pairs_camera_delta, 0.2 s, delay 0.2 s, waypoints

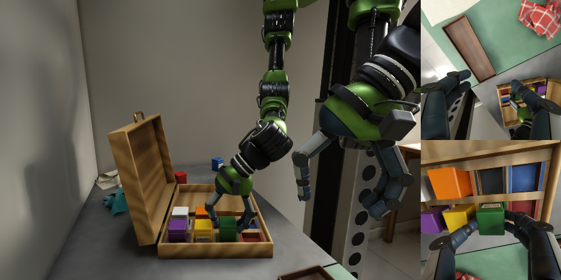R 44 211 558, -12 97 22, 99 11 4, 39, tips 0 -28 145, 12 29 146, -12 28 146. L 177 79 305, -9 97 24, -96 -14 23, 69, tips 0 43 145, 12 -42 146, -12 -43 146. Base. Camera 399, 0 -98 -22

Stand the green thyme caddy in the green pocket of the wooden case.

R: position x=+0 y=+6 z=+1 rotation rx=-0.6 ry=+0.0 rz=+0.2 grip=-15 thumb thumb_x=+0 thumb_y=+11 thumb_z=-3 index index_x=+0 index_y=-10 index_z=-2 middle middle_x=+0 middle_y=-10 middle_z=-2 | L: position x=+1 y=+0 z=+0 grip=+1 thumb thumb_x=+0 thumb_y=+0 thumb_z=+0 middle middle_x=+0 middle_y=-1 middle_z=+0 | base forward=+0 left=+0 turn_left=+0.0
